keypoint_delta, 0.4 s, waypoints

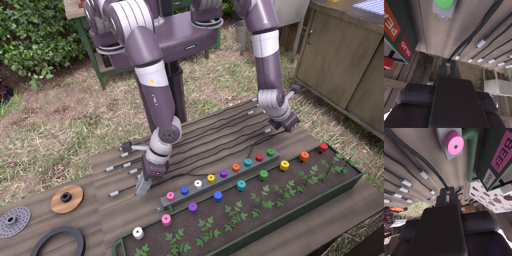R -196 622 371, -47 83 -31, 31 -17 -94, 11. L 314 611 595, 50 83 25, -49 3 87, 11. Base. Camera 706, -5 70 71, 100 6 0

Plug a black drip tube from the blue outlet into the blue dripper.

R491448509586525480569522501 L467413454430536450425535473 B500500500
